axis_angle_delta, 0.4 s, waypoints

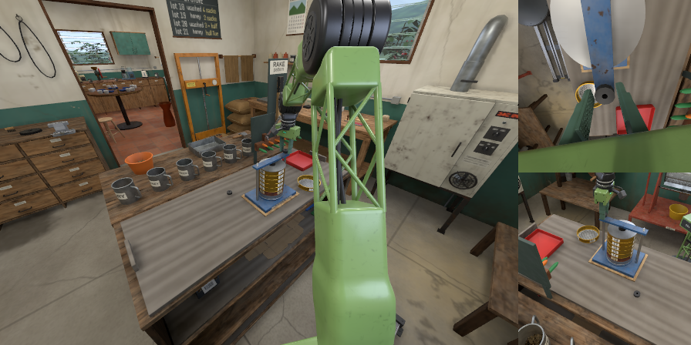R 837 -101 254, 0 0 -100, 76 65 0, 37. Base. Head -10 33. Camera 28 179 681, 83 -15 -54, -18 -98 0

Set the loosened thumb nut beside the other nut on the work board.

position: 0.0 0.0 0.0; rotation: 0.00 0.00 -1.00 13.2
base: 0.0 0.0 0.0
